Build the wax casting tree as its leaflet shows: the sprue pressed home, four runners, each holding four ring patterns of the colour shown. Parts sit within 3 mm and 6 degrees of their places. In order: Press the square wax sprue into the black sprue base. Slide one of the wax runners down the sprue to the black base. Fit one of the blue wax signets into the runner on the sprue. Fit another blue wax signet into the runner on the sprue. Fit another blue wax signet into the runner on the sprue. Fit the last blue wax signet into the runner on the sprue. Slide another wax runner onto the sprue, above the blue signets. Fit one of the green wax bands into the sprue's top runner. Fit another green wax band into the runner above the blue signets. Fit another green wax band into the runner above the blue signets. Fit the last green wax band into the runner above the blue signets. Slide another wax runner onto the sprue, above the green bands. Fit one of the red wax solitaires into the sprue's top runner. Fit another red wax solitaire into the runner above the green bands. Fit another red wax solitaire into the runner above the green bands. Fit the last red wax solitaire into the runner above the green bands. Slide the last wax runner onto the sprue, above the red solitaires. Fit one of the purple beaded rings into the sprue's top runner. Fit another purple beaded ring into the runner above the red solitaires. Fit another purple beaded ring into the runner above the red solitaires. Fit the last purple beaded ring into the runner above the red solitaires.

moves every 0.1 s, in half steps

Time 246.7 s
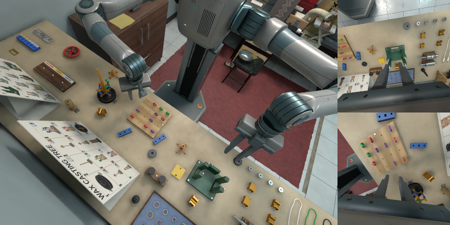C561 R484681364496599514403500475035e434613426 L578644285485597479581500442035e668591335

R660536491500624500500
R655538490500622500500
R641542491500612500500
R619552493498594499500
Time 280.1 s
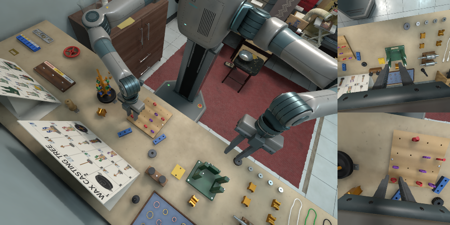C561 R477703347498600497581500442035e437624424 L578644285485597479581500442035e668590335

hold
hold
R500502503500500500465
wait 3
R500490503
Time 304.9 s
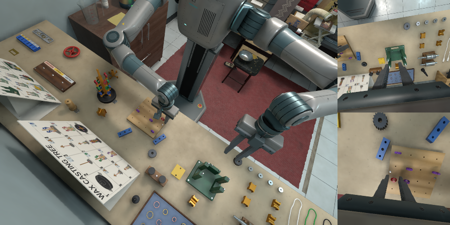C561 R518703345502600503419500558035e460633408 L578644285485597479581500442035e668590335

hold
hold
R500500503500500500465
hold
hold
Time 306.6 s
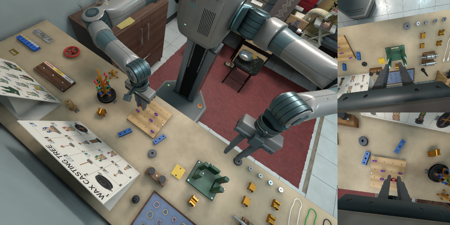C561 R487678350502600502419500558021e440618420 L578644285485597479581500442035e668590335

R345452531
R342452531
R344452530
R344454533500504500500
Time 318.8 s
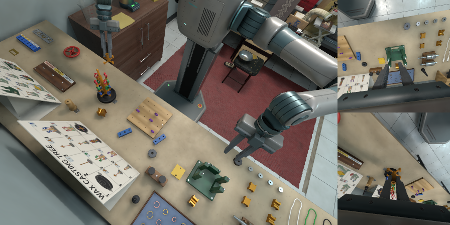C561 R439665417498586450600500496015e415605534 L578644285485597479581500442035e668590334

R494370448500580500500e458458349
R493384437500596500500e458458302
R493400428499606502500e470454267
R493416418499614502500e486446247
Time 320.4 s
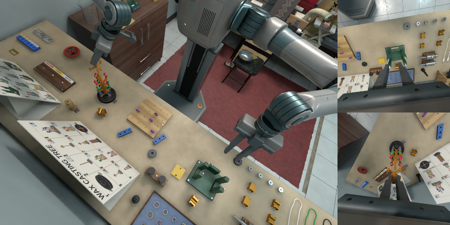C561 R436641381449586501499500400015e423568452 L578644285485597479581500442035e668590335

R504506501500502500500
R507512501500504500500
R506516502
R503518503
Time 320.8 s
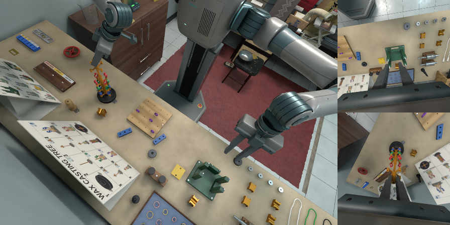C561 R436642381449586501498500400015e423569451 L578644285485597479581500442035e668590335

R502518504
R502518504
R502518504
R500520503
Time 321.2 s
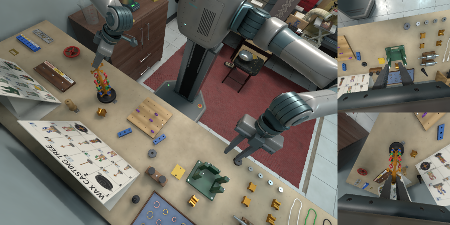C561 R437645381449586502497500400015e423570450 L578644285485597479581500442035e668590335

hold
R500516503498500499500
hold
hold
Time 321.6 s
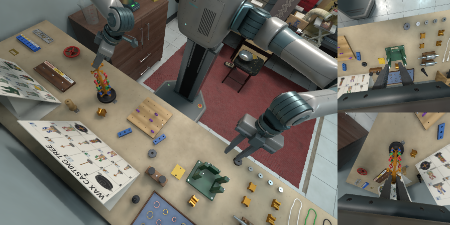C561 R437645381448585501497500400015e423571450 L578644285485597479581500442035e668590334

hold
R499504504
R499490504
R499478504
R500468503
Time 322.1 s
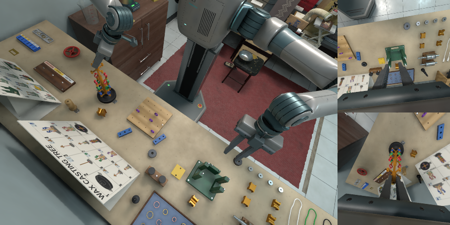C561 R436644381449586501497500400015e423570451 L578644285485597479581500442035e668590334

R503472505
hold
hold
hold
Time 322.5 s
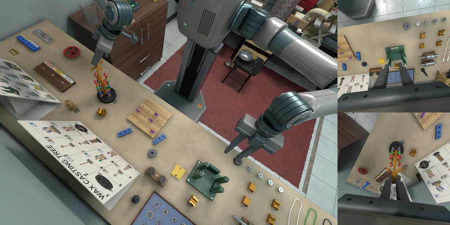C561 R437641381449586501497500400015e423568451 L578644285485597479581500442035e668590335

hold
hold
hold
R500500506
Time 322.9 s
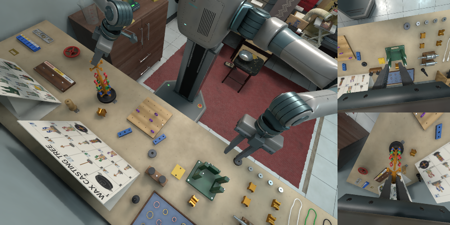C561 R437641381449586501497500400015e423568451 L578644285485597479581500442035e668590335

hold
hold
R499502504
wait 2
R500510503
R500516503502500501500
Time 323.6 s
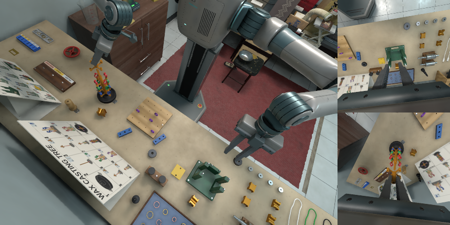C561 R436641381449586501497500400015e423568452 L578644285485597479581500442035e668590335

R500520503
R500520503
R499518504
R500516506
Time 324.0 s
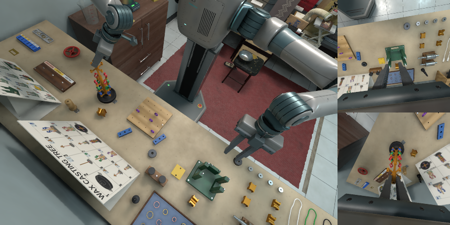C561 R436644381449586502497501400015e423570450 L578644285485597479581500442035e668590335

R500518506
R502520504
R500516503
hold
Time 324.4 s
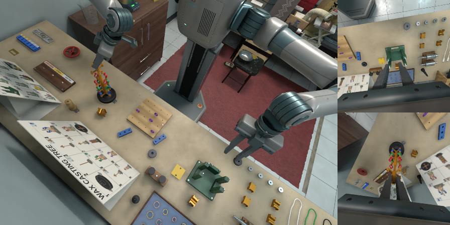C561 R436646381449586502497500400015e423572450 L578644285485597479581500442035e668590335

hold
hold
hold
R502522504
R502542504
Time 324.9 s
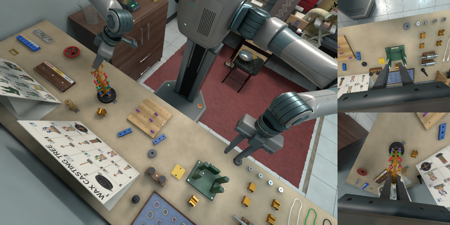C561 R436647381449586502497500400015e423572450 L578644285485597479581500442035e668590335

R502556504
R502558504
R502546504
R500534506e500522487
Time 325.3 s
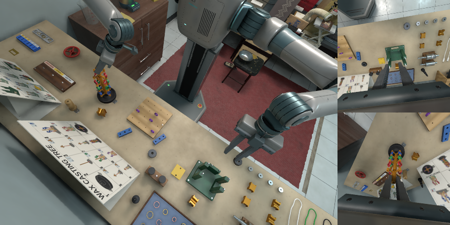C561 R436656381449586502497500400015e422577448 L578644285485597479581500442035e668590335

R502520504
hold
hold
hold
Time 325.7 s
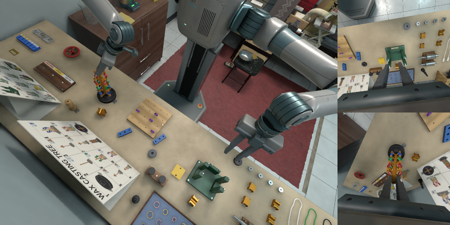C561 R436658381448586502497500400015e422577448 L578644285485597479581500442035e668591335

R500504503498500499519
hold
hold
R500500506500500500500
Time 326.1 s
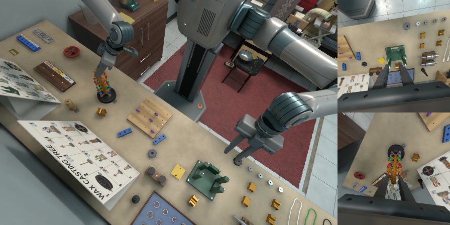C561 R436658381449586501497500400034e422578448 L578644285485597479581500442035e668591335

R505498504
R523488504
R546476502
R567468499500498500500
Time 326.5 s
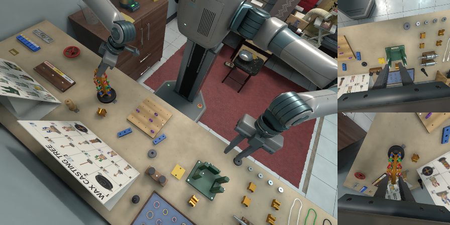C561 R439657381449586501497500400034e423577447 L578644285485597479581500442035e668591335

R580468492500494497500
R586492473501484493500
R588518449502472486500
R593546427503462479500
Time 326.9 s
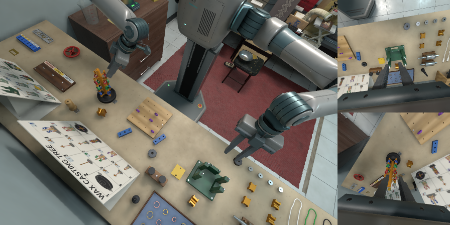C561 R452654377451587498505500400034e428575440 L578644285485597479581500442035e668591335

R599560411504454474500
R604568405505450473500e537560429
R607570402506446474500e540564429
R608570400506446474500e548566425
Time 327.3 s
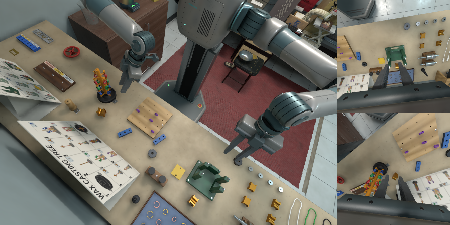C561 R468664362465593490530501405034e433582429 L578644285485597479581500442035e668590334

R611570400509446474500
R608572400511446475500
R608572400514446475500
R608572400515446476500
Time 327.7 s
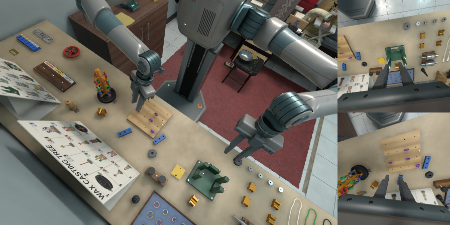C561 R485675346482598489557502418034e442592417 L578644285485597479581500442035e668590335

R607570402514448478500
R596574411514452480500
R582578425511458483500
R557584451509470489500
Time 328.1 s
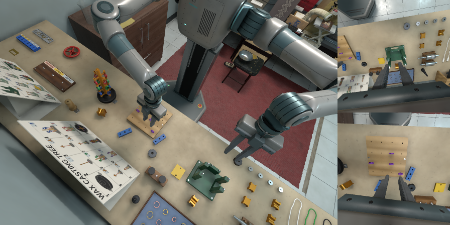C561 R501687331495600496577501436034e457603405 L578644285485597479581500442035e668590335

R533588473
R513584490
R503576500
R500552503
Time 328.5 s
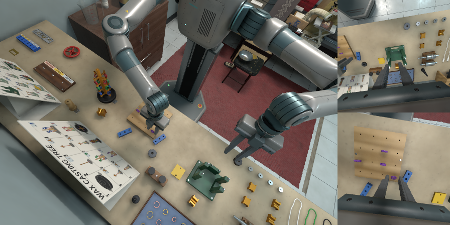C561 R505700327498600498581501442034e464612402 L578644285485597479581500442035e668590334

hold
hold
hold
hold
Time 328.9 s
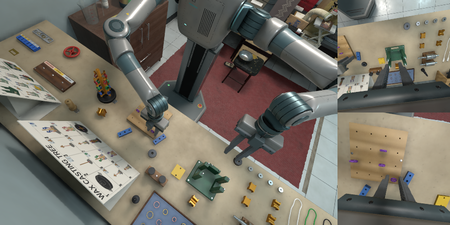C561 R505703327498600498581500442034e464615402 L578644285485597479581500442035e668590335

R499500504498500499466
hold
hold
hold
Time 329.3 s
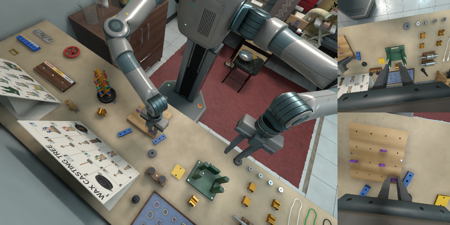C561 R505703327498600497581500442021e464615402 L578644285485597479581500442035e668590335

R499496504
R499472504
R498442506
R493412515
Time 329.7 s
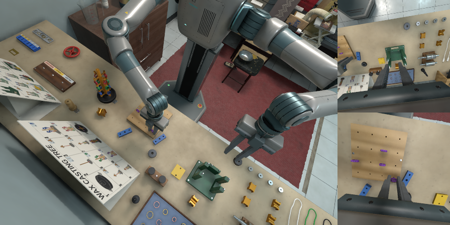C561 R505700327498600497581500442021e463613402 L578644285485597479581500442035e668590335

R484398528
R461400556
R437408583
R418416606
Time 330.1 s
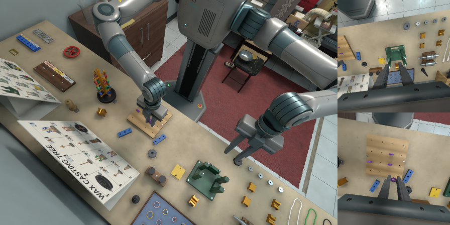C561 R500684333498600496581499442021e454602407 L578644285485597479581500442035e668590334

R410420618
R406420623
R407422625e407456600
R407422625504500501500e415452606
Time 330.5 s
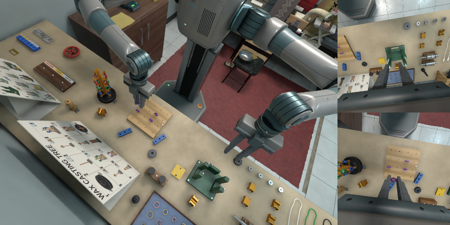C561 R485671352498600496581499442021e436594424 L578644285485597479581500442035e668590335

R407422625
R405424624
R402426624
R391438620
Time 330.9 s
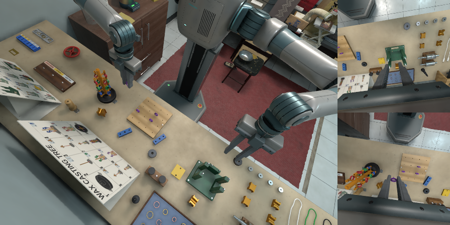C561 R470659371498600496581500442021e423586444 L578644285485597479581500442035e668591335

R383454613
R376474600e452506619
R379492581e462514604
R397510547e477518564
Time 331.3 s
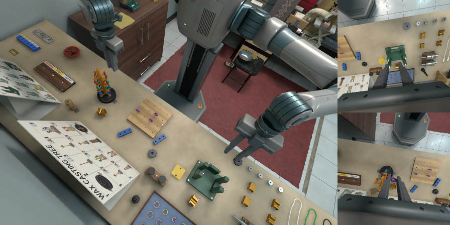C561 R451653386498600497581500442021e414585466 L578644285485597479581500442035e668590335

R423522516
R453520500
R477514496
R493506499
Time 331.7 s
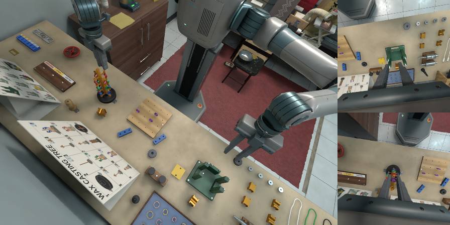C561 R441656388498600498581500442021e412587471 L578644285485597479581500442035e668590335

hold
hold
hold
R500506503
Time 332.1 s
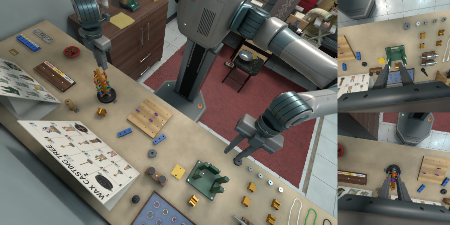C561 R441656388498600498581500442021e412587471 L578644285485597479581500442035e668590335

R502510501
R503512503
R503510503
R502508504498500499500
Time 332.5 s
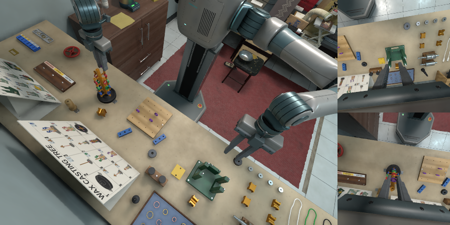C561 R441657388498600498581501442021e412587471 L578644285485597479581500442035e668590335

hold
R500506503
R500506503
R502508504
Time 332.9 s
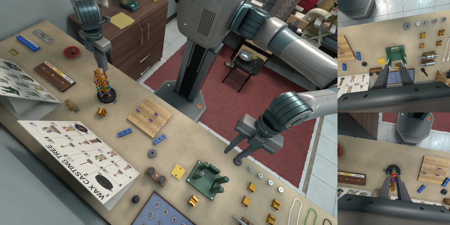C561 R441658388498600497581500442021e412588471 L578644285485597479581500442035e668590335

R502508504
R502510504
R502510504
hold
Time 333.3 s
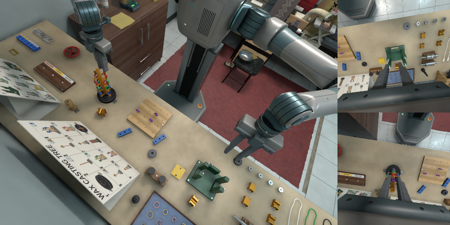C561 R441659388498600497581500442021e411589471 L578644285485597479581500442035e668590335

hold
hold
hold
R502502504500500500514
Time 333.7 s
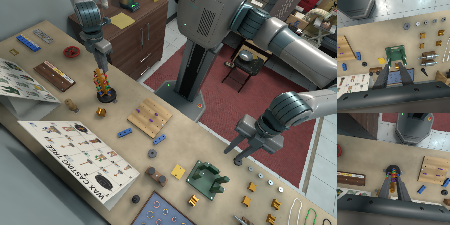C561 R441660388498600497581500442022e411589471 L578644285485597479581500442035e668590335

hold
hold
hold
R507492511
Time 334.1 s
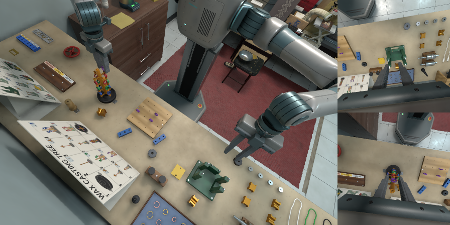C561 R441660388498600497581500442035e411589471 L578644285485597479581500442035e668590335

R519480530
R534468537
R547466532
R566472503
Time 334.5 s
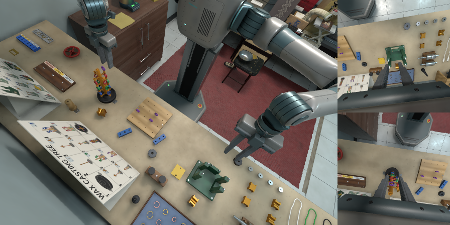C561 R447655393498600497581500442035e411587474 L578644285485597479581500442035e668590335

R588480464e527484410
R605502432e538488378
R612530411e551508354
R606564406e554532357
